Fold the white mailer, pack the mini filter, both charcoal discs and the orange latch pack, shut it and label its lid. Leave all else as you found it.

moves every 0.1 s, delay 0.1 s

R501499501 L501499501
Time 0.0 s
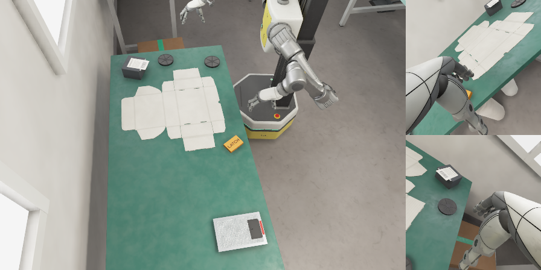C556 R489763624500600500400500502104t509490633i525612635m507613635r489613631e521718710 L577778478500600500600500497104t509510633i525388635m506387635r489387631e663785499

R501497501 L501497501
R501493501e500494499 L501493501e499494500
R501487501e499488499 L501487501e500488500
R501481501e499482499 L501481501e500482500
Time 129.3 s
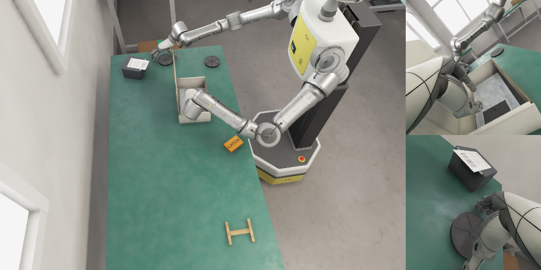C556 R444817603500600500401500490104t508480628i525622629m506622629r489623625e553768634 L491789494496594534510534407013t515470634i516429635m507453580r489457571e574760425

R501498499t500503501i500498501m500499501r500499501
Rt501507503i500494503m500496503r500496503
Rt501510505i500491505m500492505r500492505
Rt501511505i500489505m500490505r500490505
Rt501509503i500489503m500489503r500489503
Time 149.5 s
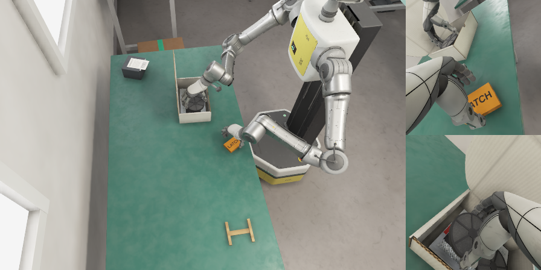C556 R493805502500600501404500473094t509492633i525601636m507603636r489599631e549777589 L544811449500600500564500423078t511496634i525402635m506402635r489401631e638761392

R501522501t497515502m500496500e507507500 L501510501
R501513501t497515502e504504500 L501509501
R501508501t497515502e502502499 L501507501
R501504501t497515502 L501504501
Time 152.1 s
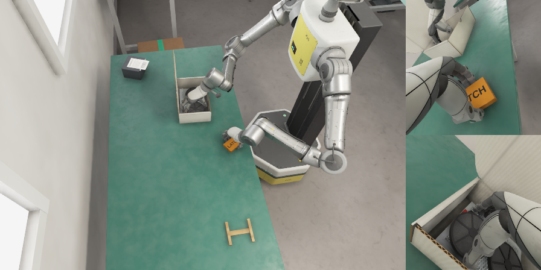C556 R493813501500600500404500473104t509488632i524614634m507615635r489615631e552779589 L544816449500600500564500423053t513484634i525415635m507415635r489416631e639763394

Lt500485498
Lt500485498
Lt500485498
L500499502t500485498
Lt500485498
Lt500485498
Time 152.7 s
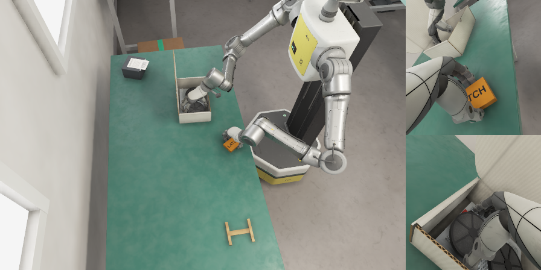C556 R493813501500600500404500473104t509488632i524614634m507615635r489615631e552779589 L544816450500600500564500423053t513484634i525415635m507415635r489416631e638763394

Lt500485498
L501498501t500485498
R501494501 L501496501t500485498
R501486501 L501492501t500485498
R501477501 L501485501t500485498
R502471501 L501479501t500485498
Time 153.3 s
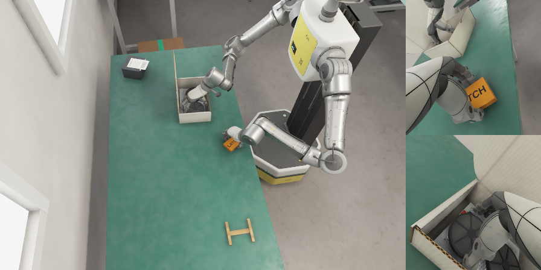C556 R493810501500600500404500473104t509488632i524614634m507615635r489615631e551778589 L544814450500600500564500423053t513484634i525415635m507415635r489416631e638762393

R503469501 L501473501t500485498
R502467501 L500467502t500485498
R502465501e488485496 L496460507t500485498
R502462503t500501501i500497501m500497501r500498501e487484496 L491457514500501500500t500485498
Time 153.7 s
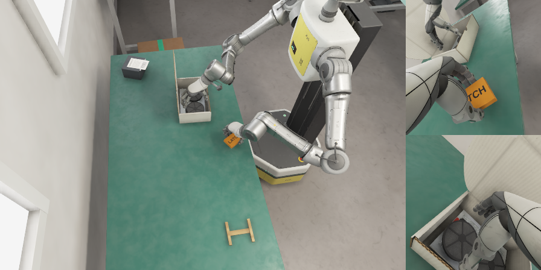C556 R493796501500600500404500473104t509488632i524614634m507615635r489615631e547773588 L544802450500600500564500423053t513484634i525415635m507415635r489416631e635755390

R502456507500501501500t501505502i500493502m500494501r500494501e487484498 L483463524500506500500t500485498
R505451511499501502500t501508502i500490501m500491500r500491501e488484501 L477474533500510500500t500485498
R508451518498502506500t502510501i500489500m500489500r500490500e491488508 L473485539500511500500t500485498
R510452525498504511500t501508500i500490499m500489500r500490500e494492514 L472493542500511500500t500485498
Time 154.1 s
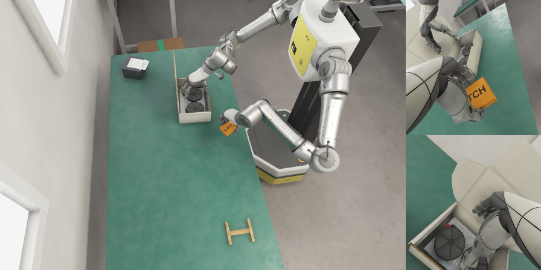C556 R494780504498600499404498474100t509492634i524607636m507609636r489609631e543768588 L537789459500600500558500419053t513484634i525415635m507415635r489416631e622754391

R510454530497505514500t501508500i501491500m500489500r500489500e495493518 L472498543500511500500t500485498
R505455532497505514500t501508500i501491500m500489500r500489500 L472499543500511501500t500485498
R495458531498505513500t502510500i500490500m500489500r500489500 L472499543501511501500t500485498r500502500
R483460528498505512500t502511500i500489500m500489500r500489500 L471498542501510501500t500485498
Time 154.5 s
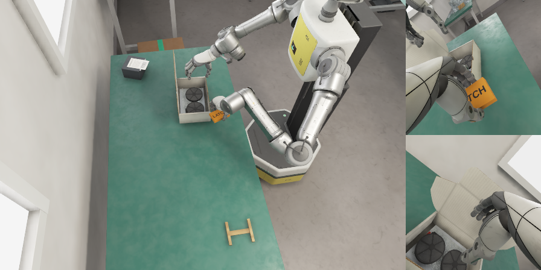C556 R496757517476597495405476481072t511504634i525593636m507593635r489594631e540764597 L523788479500600500542500409053t513484634i525415635m507415635r489416631e595758405

R473464524499504511500t502511500i500489500m500489500r500489500 L471499541500510500500t500485498
R467467522499503511500t502511500i500489500m500489500r500489500 L472499542500510501500t500485498
R465469520499503510500t502510500i500495500m500495500r500495500e492481518 L472498543500510501500t500485498
R467470519499503510500t502510500i500495500m500495500r500495500e493481516 L472498542500511501500t500485498
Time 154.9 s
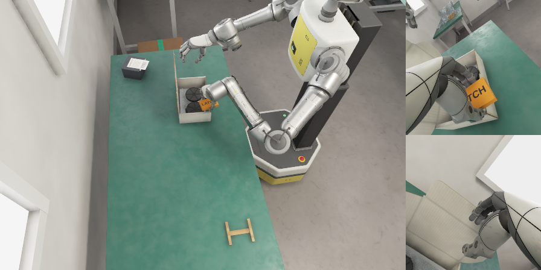C556 R483742527461592495409460487045t513518634i525579635m507579635r489580631e536756605 L510788497501600500527500404053t513484634i525415635m507415635r489415631e576757420

R472475516499503509500t500501500m500498500r500496500e495486512 L473498540500510501500t500485498
R479482512499502507500t500505499i499493499m500496499 L476500536501509501500t500485498
R489489507499501504500t500500501i500499500m500499500 L482504528501507501500t500485498
Rt500501500i500499500 L489509518500504501500t500485498
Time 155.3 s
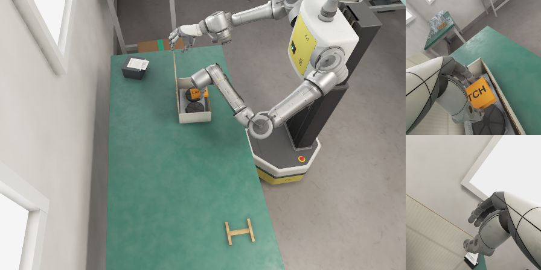C556 R471732533451587495414451491034t514524634i525574635m507576635r489576631e534751608 L498788514501600500512500401053t513484634i525415635m507415635r489415631e563754436

Rt500505500i500498500m500498500 L495507508t500485498
Rt500502500i500501500m500499500 Lt500485498
Lt499485498
Rm500501500 Lt499485498m500504499
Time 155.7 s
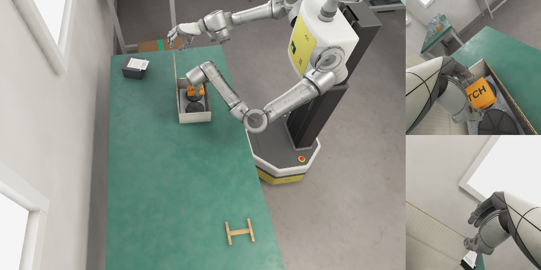C556 R470732533450587495414450491031t515527634i525574635m507574635r489576631e534751609 L495791517500600500510500400053t513484634i525415635m507415635r489415631e562754438

R501499500 L501499500t499485498
Lt499485498
R501498499 Lt499485498
Lt499485498
R502499499 Lt499485498
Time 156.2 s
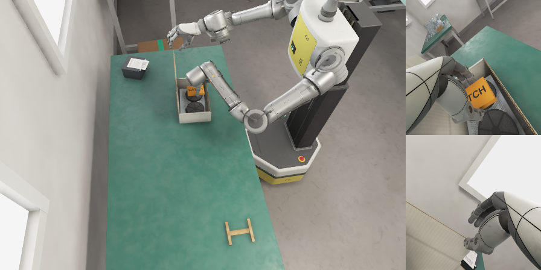C556 R470732533450587495414450491033t515526634i525575635m507575635r489576631e534751608 L495791517500600500510500401053t513484634i525415635m507415635r489415631e562755438

Lt499485498
Lt499485498i499508499
Lt499485498
L499503500t499485498
L495510500t499485498
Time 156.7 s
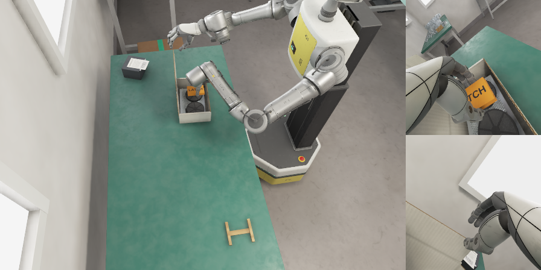C556 R470732533450587495414450491033t515526634i525575635m507575635r489576631e534751608 L495791517500600500510500401053t513484634i525415635m507415635r489415631e562755438

L495518500t499485498
L498525500t499485498
L500527500t499485498
L501525500t499485498
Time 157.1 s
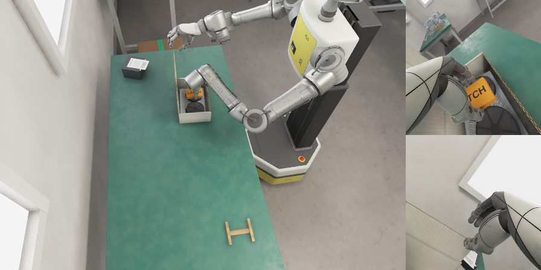C556 R470732533450587495414450491033t515526634i525575635m507575635r489576631e534751608 L493800517501600500510500401053t513484634i525415635m507415635r489415631e563759441

L501521500t499485498
L502515500t499485498
L501510500t499485498
L501505500t499485498
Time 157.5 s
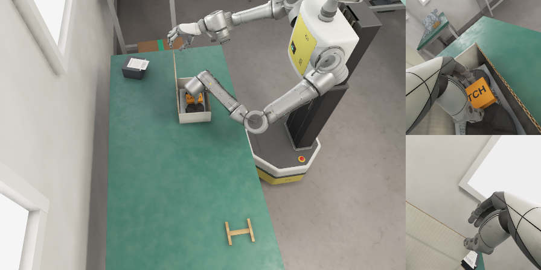C556 R470732533450587495414450491033t515526634i525575635m507575635r489576631e534751608 L493808517500600500510500401053t513484634i525415635m507415635r489415631e564761442

L501502500t499492500i500504500m500502500r500501500
Lt500499500i500501500m500501500r500501500
Lt500501500i500499500m500499500r500499500
L501499500
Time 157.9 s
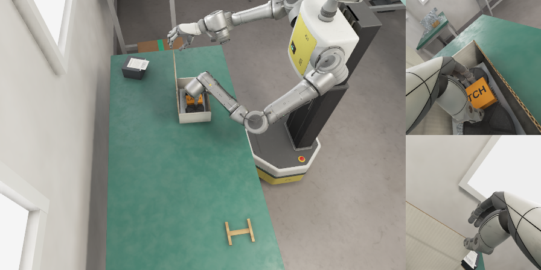C556 R470732533450587495414450491033t515526634i525575635m507575635r489576631e534751608 L493810517500600500510500401055t513486634i525415635m507415635r489415631e565762443

Lt500500499i500499500m500498500r500498500
Li500499500r500498500
Lt499504500i500495500m500495500r500495500
Lt499507500i500492500m500493500r500492500
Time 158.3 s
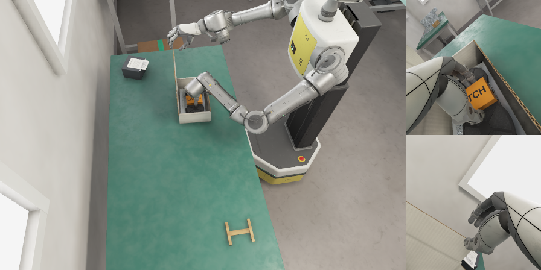C556 R470732533450587495414450491033t515526634i525575635m507575635r489576631e534751608 L493810517500600500510500401058t513487633i525413635m507413635r489413631e565762443

Lt499506500r500493500
Lm500496500
hold
hold
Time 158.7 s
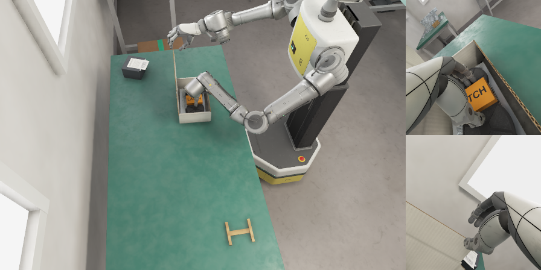C556 R470732533450587495414450491033t515526634i525575635m507575635r489576631e534751608 L493810517500600500510500401071t512492633i525406635m507406635r489406631e565762443

hold
Lt500499500
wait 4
L502499499
hold
hold
hold
R499498490 L501493500
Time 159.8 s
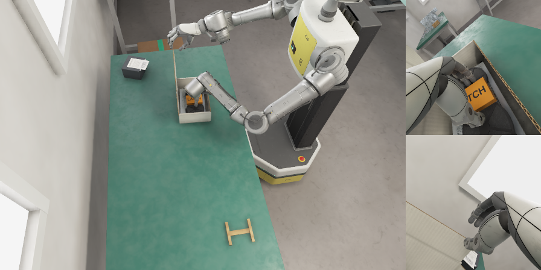C556 R470732533450587495414450491033t515526634i525575635m507575635r489576631e534751608 L494810517500600500510500401071t512492633i525406635m507406635r489406631e565762442

R498498480 L501485500
R498497474 L502471499
R497496473 L504460499t500497500i500502500m500502500r500502500
R498497476 L504458497t501494501i500505500m500505500r500505500
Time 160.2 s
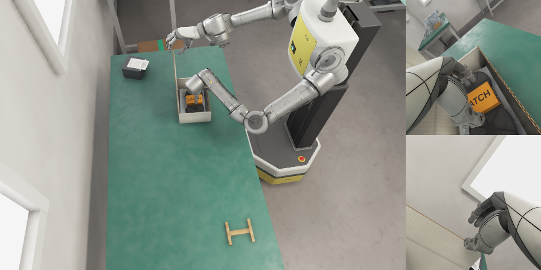C556 R469731523451587495414450491033t515526634i525575635m507575635r489576631e532749599 L494799516500600500510500401070t512492633i525406635m507406635r489406631e563758440

R499498481 L503465494500499499500t501491501i500509500m500509500r500508500
R499498489 L502477493501493498500t502489500i500510500m500510500r500510500
L501489493503486497500t502490500i500511500m500511500r500511500
L501496492503483496500t502491500i500511500m500511500r500511500
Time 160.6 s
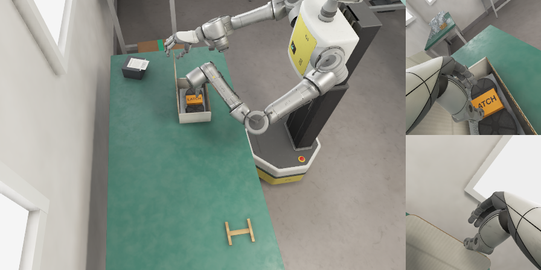C556 R468731517450587495414450491033t515526634i525575635m507575635r489576631e532748594 L495788513502600502521502402047t514480634i525417635m507417635r489417631e564755435

L502497491503482496500t500498500i500502500m500501500r500506500
L502497490503482496500t500502500i500501500m500501500r500501500
L502499490502483496500t500500499i500502500m500502500r500501500
L501499489502483496500t500499500i500501500m500501500
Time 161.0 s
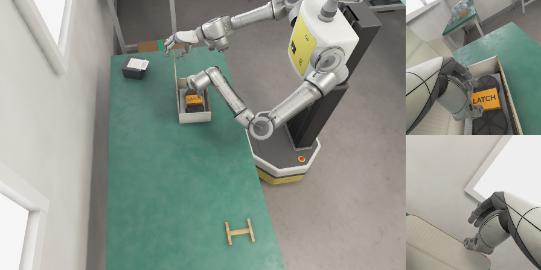C556 R468731517450587495414450491033t515526634i525575635m507575635r489576631e532748594 L495788509507599507546503411040t514478634i525422635m507422635r489422631e569758431

L502499488503482496500t500493499i500504499m500501499
L502500488503482496500t500500501i500501500m500501500
L502500489502483496500t500498500m500502500
L502500489502483496500t500497500i500502500
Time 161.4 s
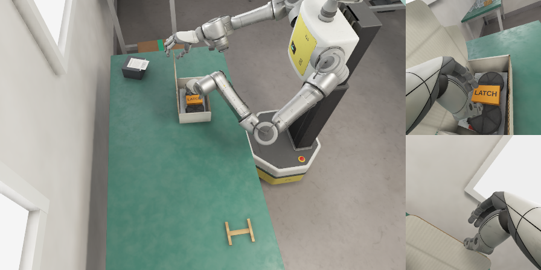C556 R468731517450587495414450491033t515526634i525575635m507575635r489576631e532748594 L496788504511598514568503427035t514475634i525424635m507424635r489424631e574762427

L502499489502482497500t500499500i500501500
L502499488502482497500i499500500
L502499488503483496500i500499500
L503500489504484497500
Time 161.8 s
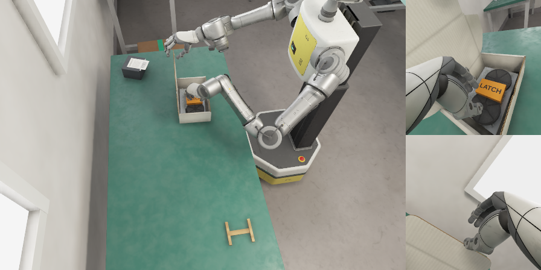C556 R468731517450587495414450491033t515526634i525575635m507575635r489576631e532748594 L496788499511597521585501448033t515474634i524425635m507424635r489424631e579766425

L502500489505484498500
L503500489507484499500
L503500489508484500500
L503500489509484500500
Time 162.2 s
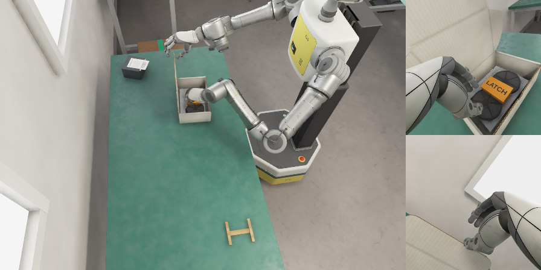C556 R468731517450587495414450491033t515526634i525575635m507575635r489576631e532748594 L497788494506594533596504471034t514474634i525425635m507424635r489424631e586773423

L503500489509484500500
L503500489509484501500
L503500489509484501500
L504500489508485500500
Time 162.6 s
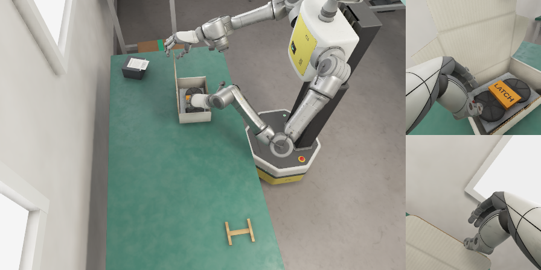C556 R468731517450587495414450491033t515526634i525575635m507575635r489576631e532748594 L497788490497589545599507492034t514474634i525425635m507424635r489424631e593779424

L504500489508485500500
L503500490509484500500
L503501490509484500500
L504500490508484500500
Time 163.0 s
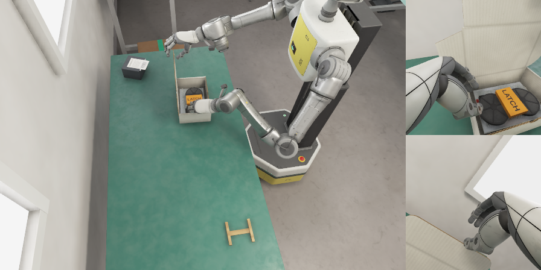C556 R468731517450587495414450491033t515526634i525575635m507575635r489576631e532748594 L498788485484581556598506520034t514474634i525425635m507424635r489424631e604788428

L504500491508484500500
L503501491509484501500
L503503491508485501500
L503507493507487500500
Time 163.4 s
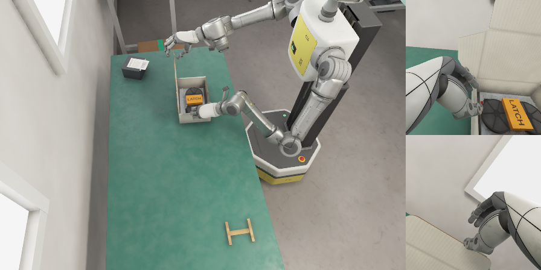C556 R468731517450587495414450491033t515526634i525575635m507575635r489576631e532748594 L499788481471574560591503541034t514474634i525425635m507424635r489424631e609794434

L503510495505491500500
L502507498502495500500
L501502500
hold
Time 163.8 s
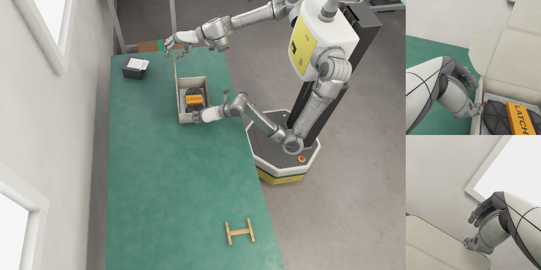C556 R468731517450587495414450491033t515526634i525575635m507575635r489576631e532748594 L499791479464571561586500551034t514474634i525425635m507424635r489424631e614799440

hold
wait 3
R502499502e499498503 L500498502
hold
L501499501
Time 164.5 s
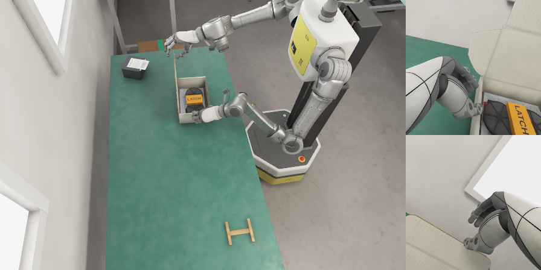C556 R468731518450587495414450491033t515526634i525575635m507575635r489576631e531748595 L499791479464571561586500551034t514474634i525425635m507424635r489424631e614799440

hold
hold
R502509501 L499505504
R503519501 L498510508
R502522501 L499511507
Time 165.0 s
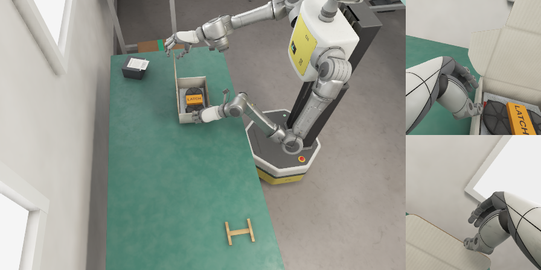C556 R468732517450587495414450491033t515526634i525575635m507575635r489576631e532749595 L499792480464571561586500551034t514474634i525425635m507424635r489424631e614799441

R501519501 L500509502
R502516500 L501507500
R502514500 L501505500
R501508501 L501504501
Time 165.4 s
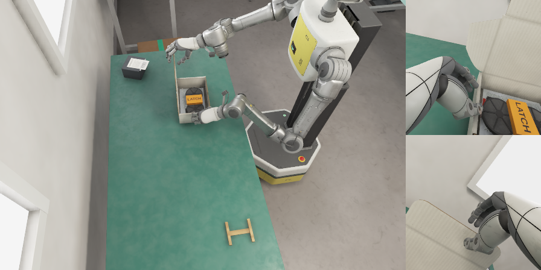C556 R469742517450587495414450491033t515526634i525575635m507575635r489576631e535755597 L498797481464571561586500551034t514474634i525425635m507424635r489424631e616801443

L501504500
R500500501
hold
Rt501504500i500497500m500497500r500496500
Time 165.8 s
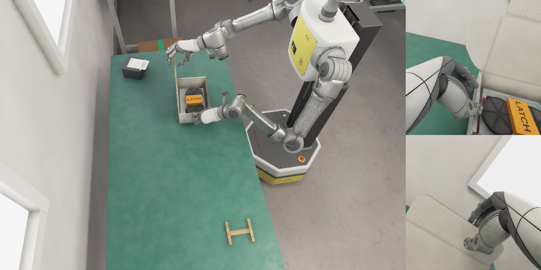C556 R469744518450587495414450491033t515526634i525575635m507575635r489576631e535756597 L498797481464571561586500551033t515474634i525425635m507424635r489424631e616801443

R501499500t501506500i500495500m500495500r500495500
Rr499495500
Rt501504500i500495500m500495500r499495500
Rt501504500i500495500m500495500r500495500
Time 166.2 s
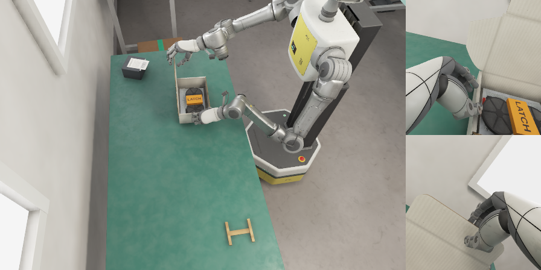C556 R469744518450587495414450491023t515532634i525571635m507571635r489571631e535756597 L498797481464571561586500551033t515474634i525425635m507424635r489424631e616801443

Rt501504500i500495500m500495500r500495500 Lt500501501
Rt501504500i500495500m500495500r500495500
Rt501504500i500495500m500495500r500495500
Rt501504500i500495500m500495500r500494500 Lt500502500
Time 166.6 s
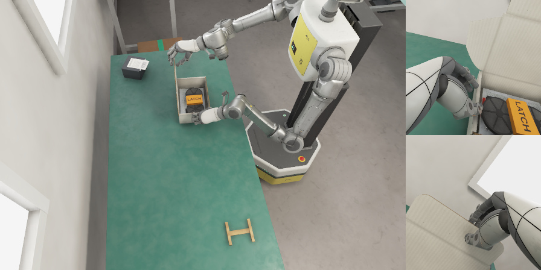C556 R469744518450587495414450491012t516536634i525565635m507565635r488564632e535756597 L498797481464571561586500551033t515473634i525425635m507424635r489424631e616801443

Rt501504500i500495500m500495500r500494500
Rt501504500i500495500m500495500r500494500
Rt500499500i500494500m500495500r500499499
Rt500505498i499497499m500499499r500497499
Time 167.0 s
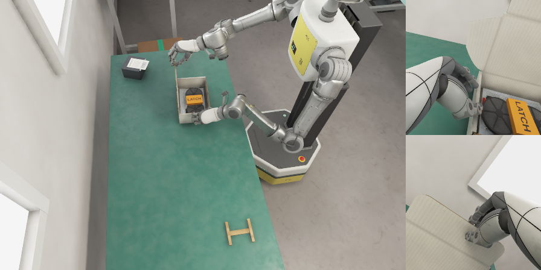C556 R469744518450587495414450491003t517539635i525559636m507559636r488559632e535756597 L498797481464571561586500551033t515474634i525425635m507424635r489424631e616801443

Rt502518494i498492496m499497498r500496498
Rt503529487i497488493m499495496
Rt504531486i497486493m499493496r500495498 Lt500502501
R505498501t503529486i498485493m500492496
